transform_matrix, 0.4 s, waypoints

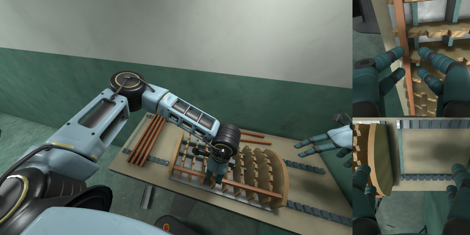R 531 -362 226, 0 0 -100, 14 -99 0, 112, tips 19 -66 131, 19 66 131, -19 66 131, -19 -66 131. L 357 -29 132, 2 -6 -100, 100 4 2, 18, tips 19 17 131, 19 -17 131, -19 -17 131, -19 17 131. Base. Camera 129 31 620, 65 29 -70, 41 -91 0
right matrix: 0.990 0.142 -0.004 0.531 0.142 -0.990 0.002 -0.362 -0.004 -0.002 -1.000 0.226; gripper: 0.112; thumb: 0.019 -0.066 0.131; index: 0.019 0.066 0.131; middle: -0.019 0.066 0.131; ring: -0.019 -0.066 0.131
left matrix: -0.041 0.999 0.021 0.357 0.997 0.042 -0.059 -0.029 -0.060 0.019 -0.998 0.132; gripper: 0.018; thumb: 0.019 0.017 0.131; index: 0.019 -0.017 0.131; middle: -0.019 -0.017 0.131; ring: -0.019 0.017 0.131
base: 0.000 0.000 0.000

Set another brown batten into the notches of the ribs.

right matrix: 0.990 0.142 -0.004 0.531 0.142 -0.990 0.001 -0.361 -0.004 -0.001 -1.000 0.226
left matrix: 0.301 0.954 0.012 0.393 0.952 -0.299 -0.062 0.054 -0.055 0.030 -0.998 0.135; gripper: 0.012; thumb: 0.019 0.014 0.130; index: 0.019 -0.011 0.130; middle: -0.019 -0.013 0.130; ring: -0.019 0.011 0.130
